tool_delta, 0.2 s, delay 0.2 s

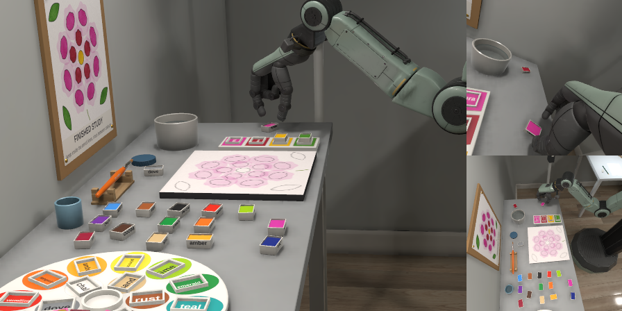R 67 380 1590, -3 100 3, -71 -4 70, 22, tips 19 28 149, 20 85 150, 8 52 90, -13 48 79. Camera 425, -2 29 96, 100 5 0

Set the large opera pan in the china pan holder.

R505500525500500500501t500500500i499500500m500500500r499500499
